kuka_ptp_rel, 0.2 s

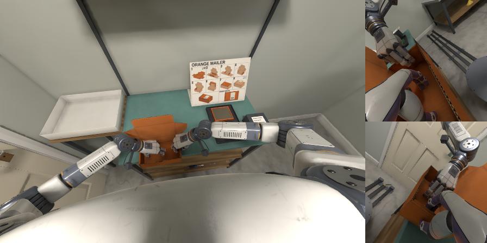R joints 43 41 -86 106 70 -35 -36, 358 -30 893, 3 10 -99, -2 99 10, 4, tips 16 37 123, 23 56 124, 6 57 123, -10 43 55, -22 42 51. L joints 19 44 -56 105 68 -53 -52, 355 111 867, 1 0 -100, 1 100 0, 58, tips 14 -10 124, 23 -85 125, 6 -82 125, -10 -40 65, -22 -40 59. Torso joints 870. Base. Head -9 57. Camera 114 -12 1569, 54 -8 -84, -15 -99 0

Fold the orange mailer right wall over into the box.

R: PTP_REL {A1 0.76, A2 -0.25, A3 0.09, A4 1.88, A5 -3.93, A6 -2.81, A7 4.64}
R: GRIP(0.0)
R: SET_thumb({thumb_x -1.1, thumb_y -15.7, thumb_z 6.8})
R: SET_index({index_x 0.4, index_y 5.3, index_z 3.0})
R: SET_middle({middle_x 0.4, middle_y 4.0, middle_z 2.8})
L: PTP_REL {A1 0.19, A2 1.43, A3 0.88, A4 3.43, A5 -0.82, A6 -0.81, A7 3.13}
L: GRIP(58.4)
